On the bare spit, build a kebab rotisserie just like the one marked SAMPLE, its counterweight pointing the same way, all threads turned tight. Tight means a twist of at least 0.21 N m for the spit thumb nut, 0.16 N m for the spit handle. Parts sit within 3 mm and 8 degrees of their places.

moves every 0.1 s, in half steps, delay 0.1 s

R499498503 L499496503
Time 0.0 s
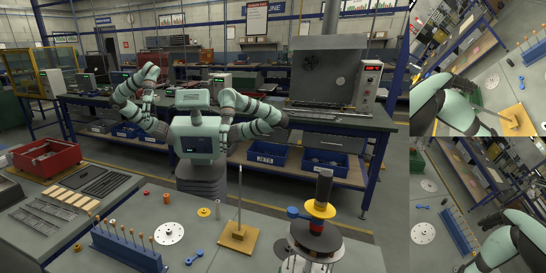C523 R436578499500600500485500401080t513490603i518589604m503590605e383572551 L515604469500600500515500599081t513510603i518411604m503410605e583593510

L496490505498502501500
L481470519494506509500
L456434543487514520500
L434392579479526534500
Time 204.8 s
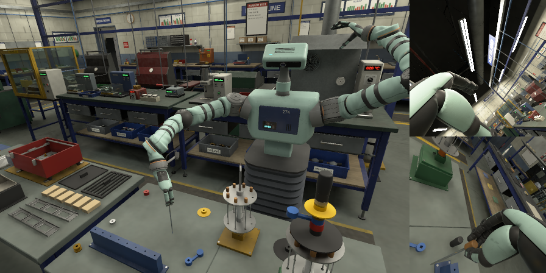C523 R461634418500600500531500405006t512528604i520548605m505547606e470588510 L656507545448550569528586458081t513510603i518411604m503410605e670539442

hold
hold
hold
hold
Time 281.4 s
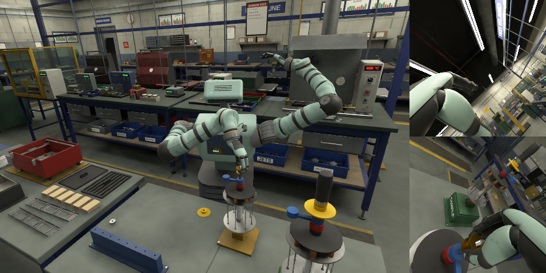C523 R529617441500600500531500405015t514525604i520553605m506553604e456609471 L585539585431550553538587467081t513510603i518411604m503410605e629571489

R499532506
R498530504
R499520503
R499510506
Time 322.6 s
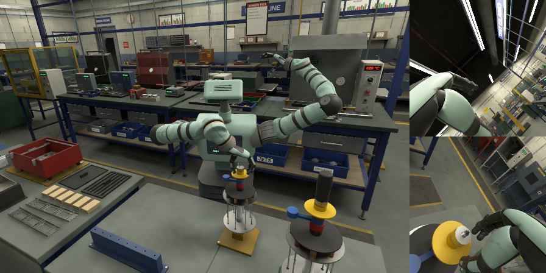C523 R530616435499600501600501493037t513514604i520565605m505564605e451592476 L584539584431550553538587467081t513510603i518411604m503410605e629571489

R503496550
R500496549t506503501
R475496539t507507500
R446496519
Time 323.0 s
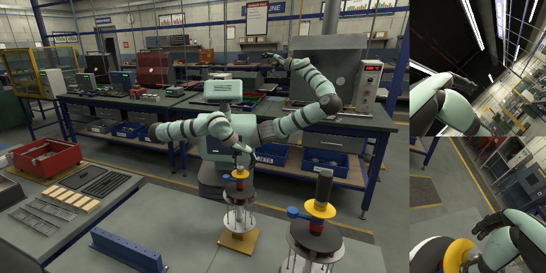C523 R532615445499600500600500493041t510511605i520565605m505565605e447590477 L584539585431550553538587467081t513510603i518411604m503410605e629571489

R455498488t501501500
R481498458t499499500e510502496
R490498443e529502489
R493500443m498493500
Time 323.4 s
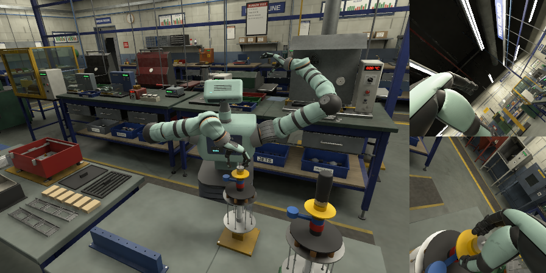C523 R525615443500600500600500494040t513514605i519565605m507570606e442591478 L584539585431550553538587467081t513510603i518411604m503410605e629571489

R521500466m499495500
R550498497i500495499m500499500
R540496527i500499500
R514496545
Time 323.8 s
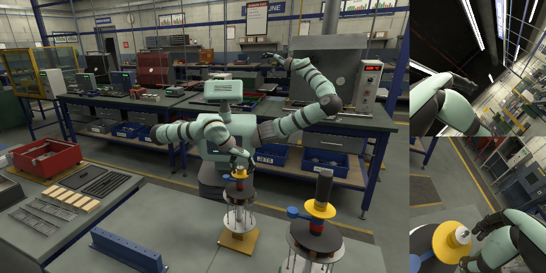C523 R530616435499600501600501493037t513514604i520565605m505564605e451591476 L584539584431550553538587467081t513510603i518411604m503410605e629571489

R502496548
R499496548t506504500
R473496540t507507500
R445498522
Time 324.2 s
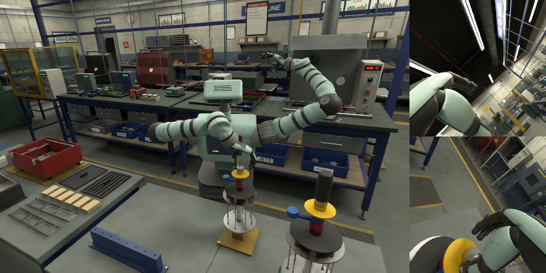C523 R532615445499600500600501493041t511511604i520565606m505564605e447590477 L584539585431550553538587467081t513510603i518411604m503410605e629571489

R457498487t500501500
R481498458
R490498443
R493500443m498493499
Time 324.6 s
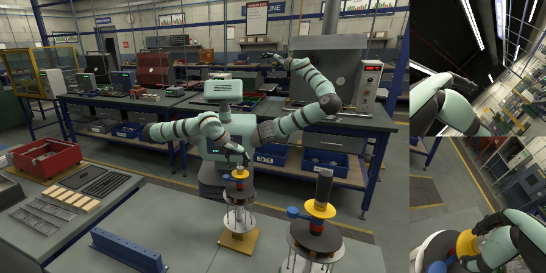C523 R525615443500600500600500494040t513515604i520565606m507571606e442592478 L584539585431550553538587467081t513510603i518411604m503410605e629571489

R521500466m499495499e541494491
R550498497i499494499m500499499
R540496527i500498500m500501500
R516494544
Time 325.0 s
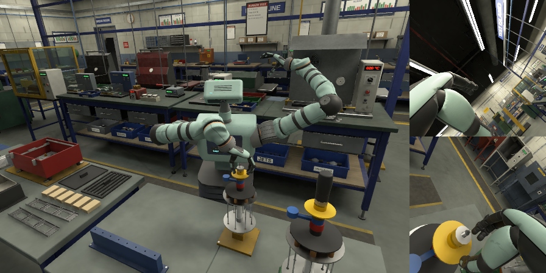C523 R530616436499600501600501493037t513514604i520565605m505564605e451591476 L584539584431550553538587467081t513510603i518411604m503410605e629571489

R502496548i500501500
R500496549
R473496540t507507500
R445496522
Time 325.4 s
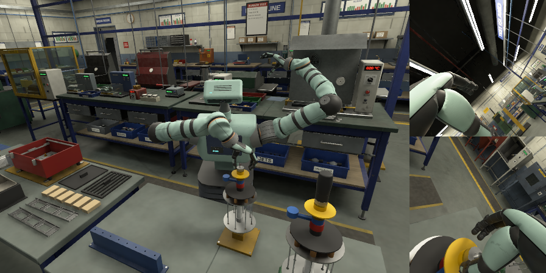C523 R532616445499600500600501493041t511511604i520564605m505565605e447590477 L584539585431550553538587467081t513510603i518411604m503410605e629571489

R457498487t501501500
R480498456
R490498443t499499500
R494500445m499493499
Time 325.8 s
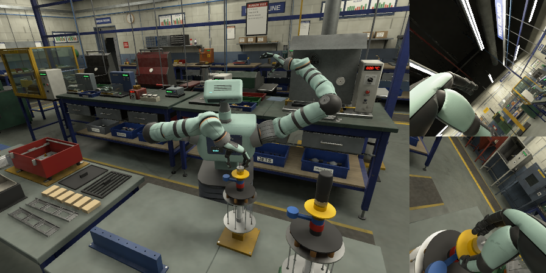C523 R525615443500600500600500494040t514515604i520565605m506571606e442591478 L584539585431550553538587467081t513510603i518411604m503410605e629571489

R521500466i499495500m500495499
R549498496i499495500m500499500
R540496527
R514496545e489490505
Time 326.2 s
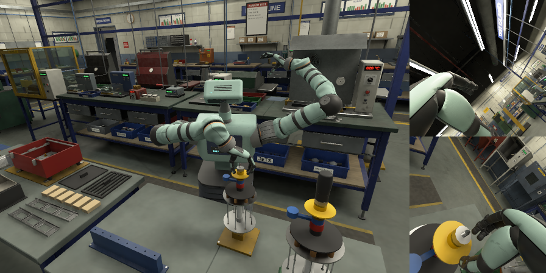C523 R530616435499600501600501493037t513514604i520565605m505564605e451592476 L584539584431550553538587467081t513510603i518411604m503410605e629571489

R503496550e479488508
R502496548i500501500e485490507
R491494534t507507501
R474496511t503505500
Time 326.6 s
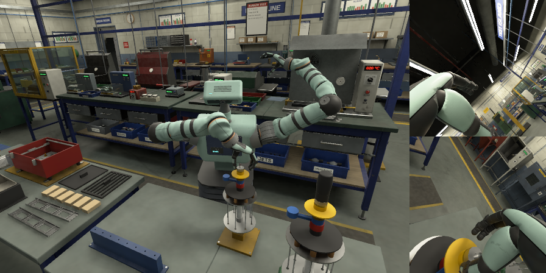C523 R532616445499600500600501493041t511510604i520564605m505565605e447589477 L584539584431550553538587467081t513510603i518411604m503410605e629571489

R476500484t501501500
R486500466t499500500
R494498475t499499500
hold
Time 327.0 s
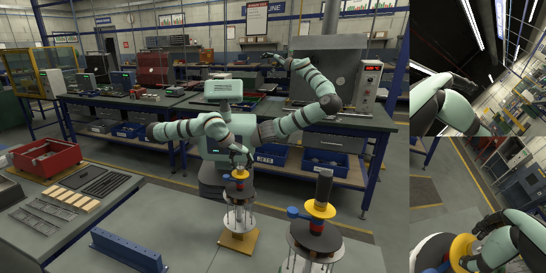C523 R529616442500600500600500493037t513515604i520565605m505565605e445591477 L584539585431550553538587467081t513510603i518411604m503410605e629571489

hold
hold
hold
hold
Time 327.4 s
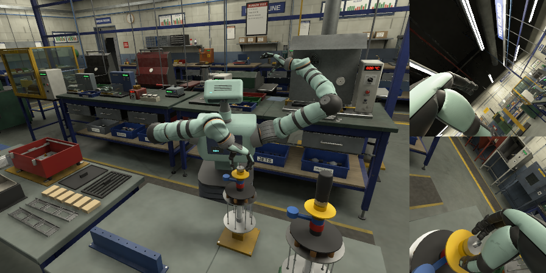C523 R529616441499600500600501493038t513514604i520565605m505565605e446591477 L585539585431550553538587467081t513510603i518411604m503410605e629571489

R497500502
R495498503
hold
hold
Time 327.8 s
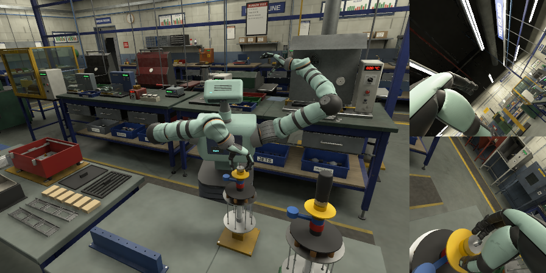C523 R528616441499600500600501493038t513514604i520565605m505565605e445591477 L585539585431550553538587467081t513510603i518411604m503410605e629571489

hold
hold
R501498502t500506500i500494500m500495500
R504498502t500511500i500489500m500489500
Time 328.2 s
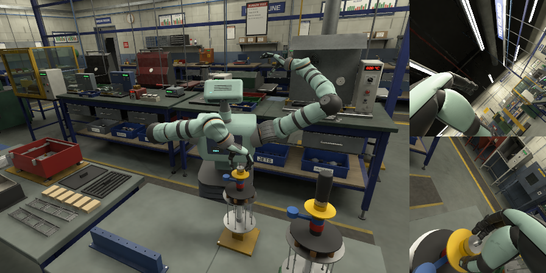C523 R528616441499600500600501493038t513514604i520565605m505564605e445591477 L585539585431550553538587467081t513510603i518411604m503410605e629571489

Rt500507500i500493500m500493500
Rt501510498i500495499m500495499
Rt502522493i499490497m500491496
Rt504534484i498484494m499484492
R499496503t504535483i498483494m499484492
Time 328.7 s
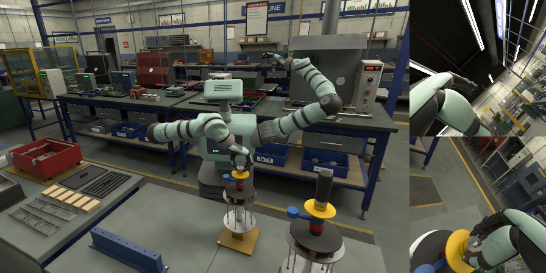C523 R529616441499600500600501493021t513523604i520556605m505556605e446591477 L584539585431550553538587467081t513510603i518411604m503410605e629571489

Rt504535483i497482493m499483492
Rm500483493
hold
Rm501484493
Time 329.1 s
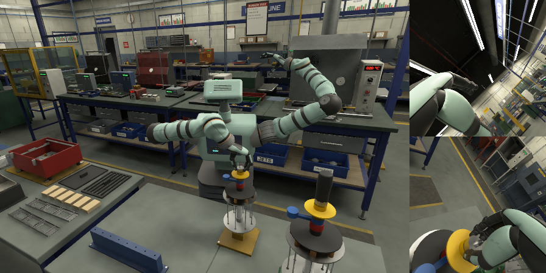C523 R529616441499600500600501493018t513524604i520555605m504555604e446591477 L584539585431550553538587467081t513510603i518411604m503410605e629571489

Rt504533484i498483494m500485493
R499496503500508500500t504531486i498484495m500486494
R499496503500542500500t503530486i498485495m500487494
R501496502498580501500t503529487
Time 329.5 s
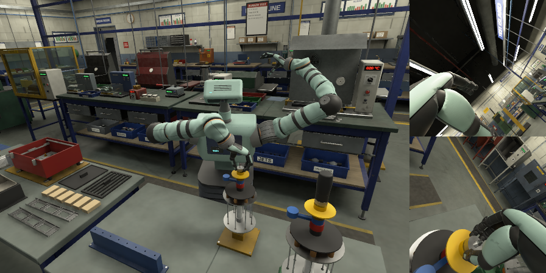C523 R529616441499600500599501486018t513524604i520555605m504555605e446591477 L584539585431550553538587467081t513510603i518411604m503410605e629571489

R499496503500596500500t503528488i498486495m500488495
R499496503499598498500
R498496501500598500500t504527489i498487495e538406550
R498496501500600500500i498487496
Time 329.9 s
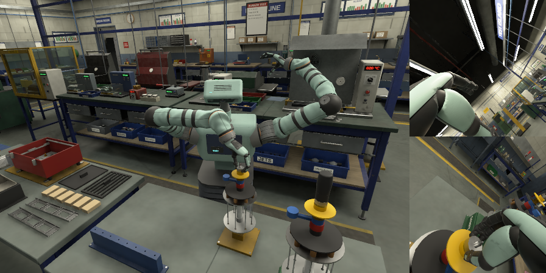C523 R529616441500600501566501425018t511524604i520555605m504555605e444575485 L584539585431550553538587467081t513510603i518411604m503410605e629571489

R498496501498600501500
R498496501498600501500
R496494500498600501500t508526490m501488495
R496494500498600501500t508525490i498488496m501489495e599486519
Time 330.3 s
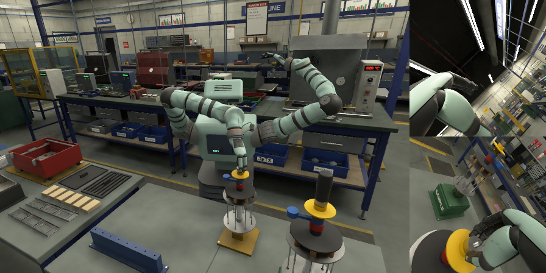C523 R529616441500600501497501400018t509524604i520555605m504555605e461558496 L585539585431550553538587467081t513510603i518411604m503410605e629571489

R497496502498600501500e588514495
R497496502498592501500t509524491i498489496m499490496e580526488
R498494504498558501500i497490496
Rt511523491
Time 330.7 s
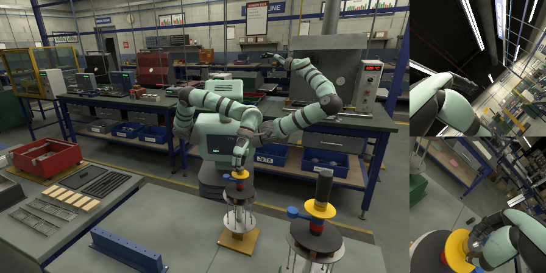C523 R529616441500600500434500425018t508524604i521554605m506555605e480558498 L585540585431550553538587467081t513510603i518411604m503410605e629571489

hold
Rt512524491
R497496502502496499500t512527489i498488496m499488495
R498496501502476499500t512528488i498487496
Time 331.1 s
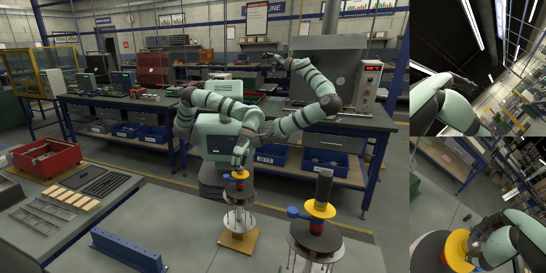C523 R529616441500600500431500427018t509524604i520554605m506555605e482558498 L585539585431550553538587467081t513510603i518411604m503410605e629571489

R498496501500456500500t509522492i498490497m499491496
R498496501500460500500t502508498i499496499m500497499e454510479
R498496501502476499500t497500500i500500499m501501500
R501496502502488499500t497499500i500501500m501503501
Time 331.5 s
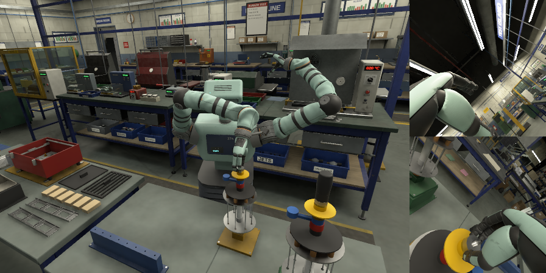C523 R528616441500600500451500413020t512522604i520555605m505554605e474559495 L584539585431550553538587467081t513510603i518411604m503410605e629571489

R501496502502494499500t497499499i500502500m500503500
Rt499499499i500502500m500503500
R498498504500498500500t500495500i500505500m500506500
Rt502492500i500507500m500508500
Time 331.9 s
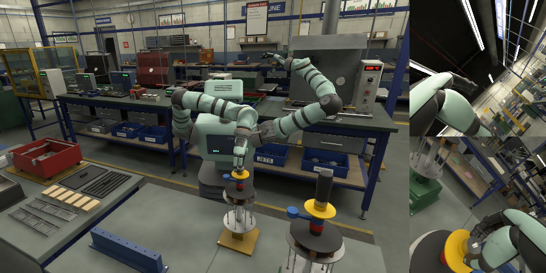C523 R529616441500600501455501411025t509520604i520558605m506558605e472560494 L585539585431550553538587467081t513510603i518411604m503410605e629571489

Rt502494500m500506500
Rt502497500
hold
R498496504
hold
R498496504t501501500
R499496506
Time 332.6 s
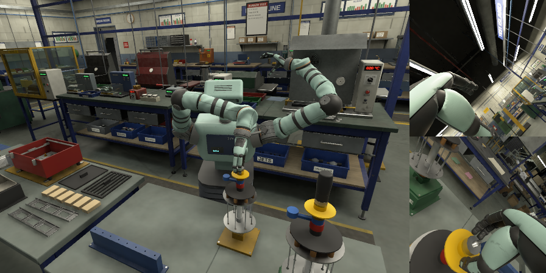C523 R529616441500600501455500411038t512513604i520564605m506565605e472560494 L585539585431550553538587467081t513510603i518411604m503410605e629571489

hold
R498496504
hold
hold
R499498503500456500500
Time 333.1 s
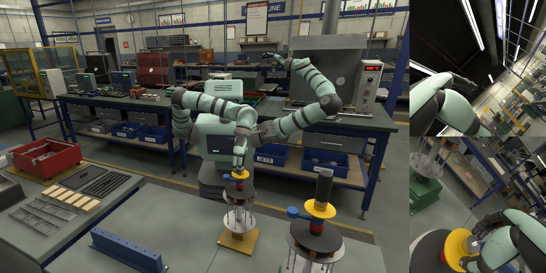C523 R529616441500600501455500411038t513514604i520564605m506565605e472560495 L585539585431550553538587467081t513510603i518411604m503410605e629571489

R499498503500412500500
R495498503501398497500
R494498501501396497500
R498496501499396498500
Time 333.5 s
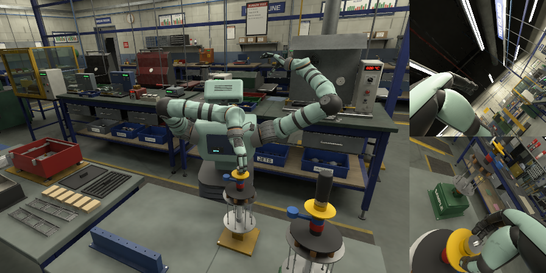C523 R529616442499600501505501400038t513514604i520564605m506565605e456567488 L585539585431550553538587467081t513510603i518411604m503410605e629571489

R501496502500396500500
R499496503502396499500
R499498503501396497500
R498498501501396497500
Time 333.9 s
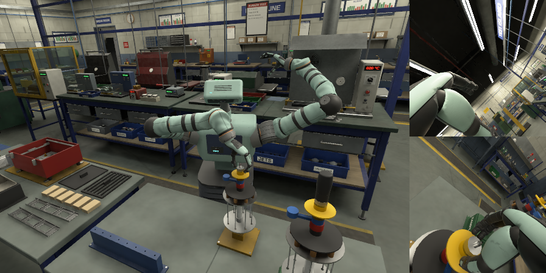C523 R529616442499600500581501441038t513514604i520564605m506565605e443585480 L585539585431550553538587467081t513510603i518411604m503410605e629571489

R497498502502404499500
R499498503501440497500
R500498504499478498500
hold
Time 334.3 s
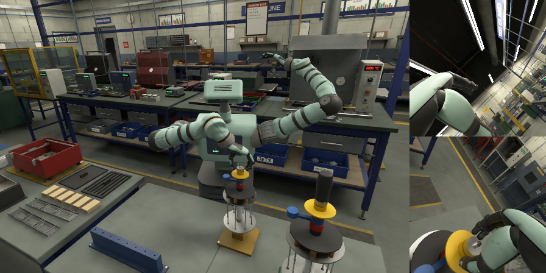C523 R529616441500600500600500493038t513514604i520564605m506565605e447598475 L585539584431550553538587467081t513510603i518411604m503410605e629571489

Rt500502500i500498500m500498500
Rt500508500i500493500m500492500
R498498501t500511500i500489500m500488500
Rt500503500i500499500m500499500
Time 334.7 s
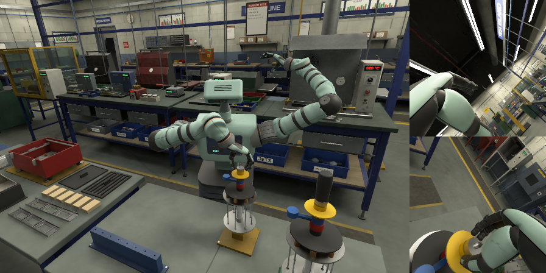C523 R529616442500600500600500493029t513518604i520560605m506560605e447598475 L584539585431550553538587467081t513510603i518411604m503410605e629571489

Rt501514497i499494499m499494498
Rt503527490i498489496m499489495
Rt504535483i498483494m499484492
Rt504533484i498486495m500485493
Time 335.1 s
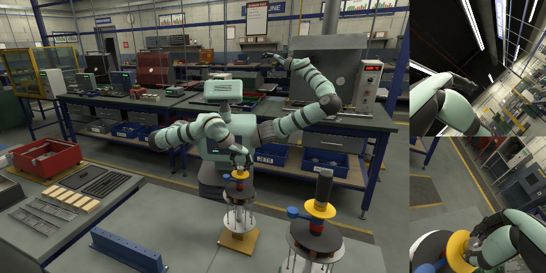C523 R529616442500600500600500493018t513524604i519554604m505556604e447598475 L584539585431550553538587467081t513510603i518411604m503410605e629571489

Rt504534484i498484495m500483493
hold
Rt503534483
Rt503533484i498486495m498484493
Rt502531486i498487495m498486494
Rt502529487i498489495m499487494
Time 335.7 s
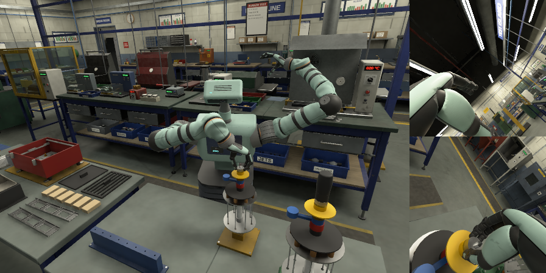C523 R529616442500600500600500493017t514524604i520553605m505555604e447598475 L584539585431550553538587467081t513510603i518411604m503410605e629571489

Rt502527488i498489496m500487495
Rt502527489m500488495
hold
R501498502500504500500t502527488
R501498502500526500500
R501496502500550500500
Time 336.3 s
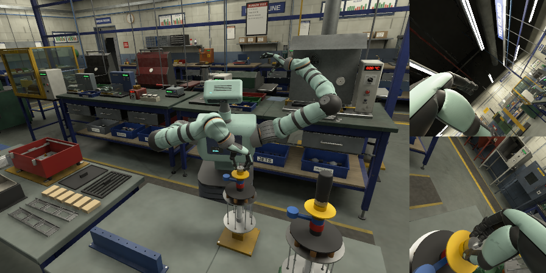C523 R529616442499600500599501490018t513524604i519553604m505555605e447598475 L584539585431550553538587467081t513510603i518411604m503410605e629571489

R500496500500560500500
R499498498500562500500t505529487m499486494
R499498498500562500500
R496496498499562498500
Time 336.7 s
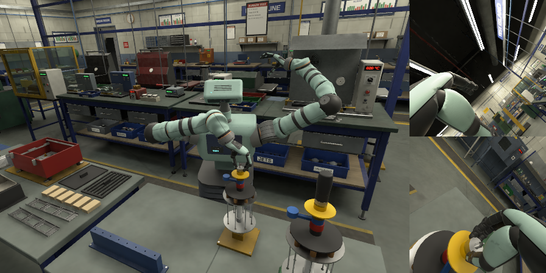C523 R529616442499600501586501449017t508524603i520552604m505557605e443591478 L585539585431550553538587467081t513510603i518411604m503410605e629571489

R496496498499562498500t510529488m499484494
R496496498500562500500
R494496499498564501500
R494496499498564501500t512528488m499484493
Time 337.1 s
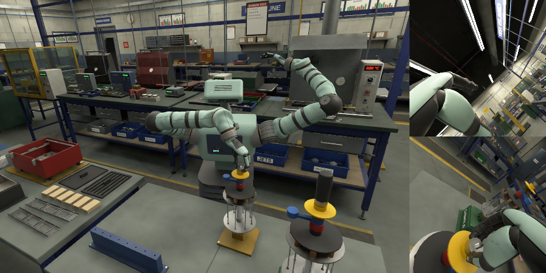C523 R530616442500600501554501416017t507524603i520552604m505557605e445580482 L585539585431550553538587467081t513510603i518411604m503410605e629571489

R493496500500564500500
R493496500500564500500t513527489i498491497
R491496501498564501500
R491496501498564501500
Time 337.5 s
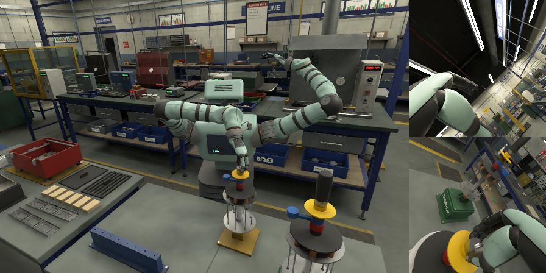C523 R530616441500600501511501401018t509524604i520552604m505557605e453569487 L585540585431550553537587467081t513510603i518411604m503410605e629571489

R492496503498564501500
R490496504498560501500
R490496504498538501500t511526489
hold
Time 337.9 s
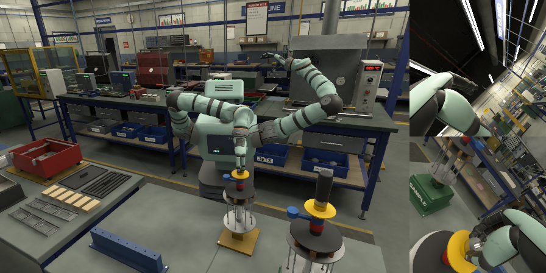C523 R530616441500600500469501405018t510525604i520553605m506558605e466561493 L585540584431550553537587467081t513510603i518411604m503410605e629571489

hold
R490496504500486500500
R491496505500468500500t509520493i498493497m499488495
R491496505500472500500t503507498i499497499m500496499
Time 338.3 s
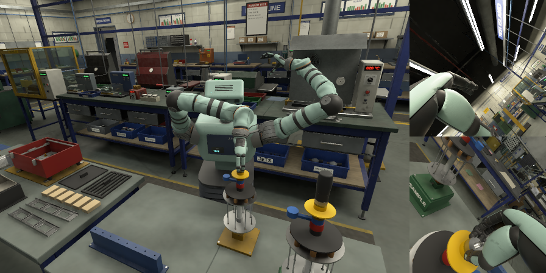C523 R530616441500600500476500403018t512524604i520553605m505557605e466561493 L585540585431550553537587467081t513510603i518411604m503410605e629571489

R492496503500484500500t498499500i500499500m500501500
R495498503500490500500t497498500i500499500m500502500
Rt497499500i500501500m500502500
R495498503500498500500t498498500i500501500m500503500
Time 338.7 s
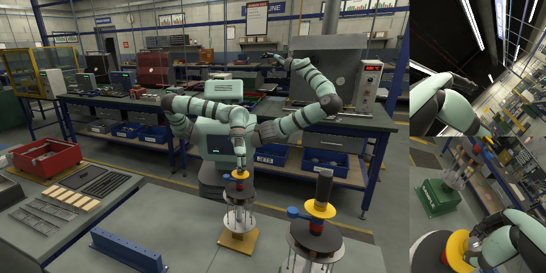C523 R529616441500600500489500401022t512522604i521555605m506559605e461563491 L585539585431550553538587467081t513510603i518411604m503410605e629571489

Rt499493500i499505500m500505500
Rt501491500i499509500m500506500
Rt502494500i499509499m500503500
Ri500505500
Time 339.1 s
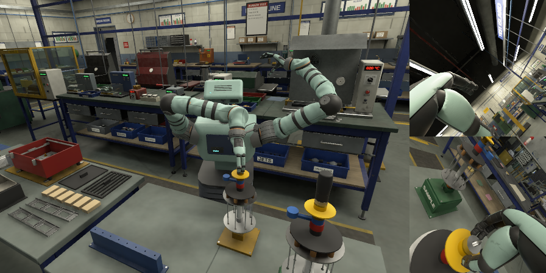C523 R529616441500600500489500401035t511515604i520563605m506565605e461563491 L584539585431550553538587467081t513510603i518411604m503410605e629571489

Ri500501500
hold
Ri500499500
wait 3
R498498501500464500500
R499498503500428500500
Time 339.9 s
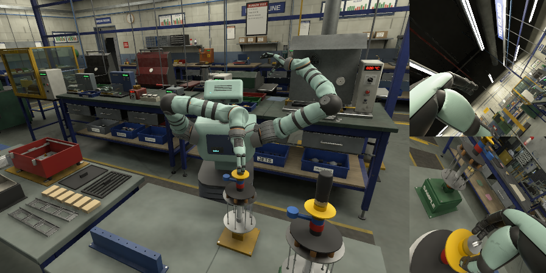C523 R529616441500600500489500401038t512514604i520565605m506565605e461563491 L585539585431550553538587467081t513510603i518411604m503410605e629571489

R497498502500416500500
R496498500502416499500
R498496501502416499500
R500496504499414498500
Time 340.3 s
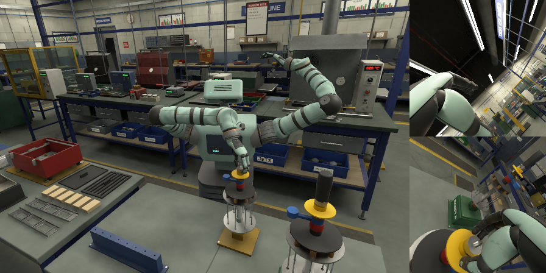C523 R529616441499600501546501411038t512514604i520565605m506565605e447576484 L584539585431550553538587467081t513510603i518411604m503410605e629571489

R500498504499414498500
R499498503502416499500
R498498501502416499500
R498498501501422497500
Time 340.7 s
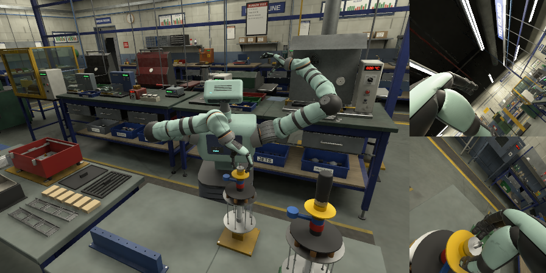C523 R529616441499600500590501457038t512514604i520565605m506565605e443591478 L585539585431550553538587467081t513510603i518411604m503410605e629571489

R499498503499452498500
R498498504500482500500
hold
R498496504t500502500i500498500m500497500
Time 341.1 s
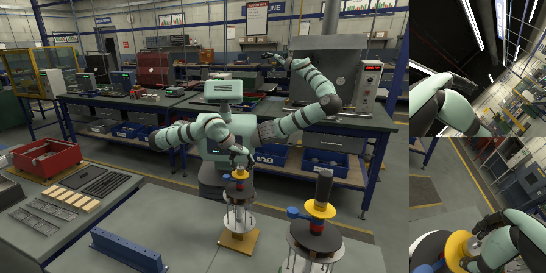C523 R529616441500600500600500494038t512514604i520565605m506565605e447598475 L585539585431550553538587467081t513510603i518411604m503410605e629571489

Rt500508500i500492500m500492500
Rt500512500i500488500m500488500
Rt501503500i500499500m500498500
Rt501514496i499495498m499494497
